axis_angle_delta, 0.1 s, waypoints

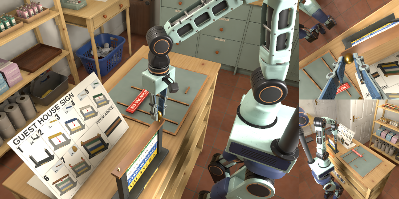R 351 218 233, 0 1 -100, 30 95 0, 25. Base. Camera 91 802 860, 34 -67 -66, -90 -44 -1

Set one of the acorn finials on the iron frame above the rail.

position: 0.0 0.0 -0.3; gripper: 1.4
base: 0.0 0.0 0.0
